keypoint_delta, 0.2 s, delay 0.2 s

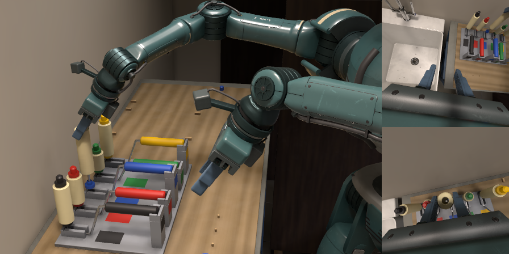R -277 591 1089, -54 84 10, 18 0 98, 35. L 12 484 714, -52 84 14, 27 0 96, 44. Base. Camera 807, -1 48 88, 100 2 0

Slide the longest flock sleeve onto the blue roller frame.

R501539500501501507498501491 L500500500 B500500500
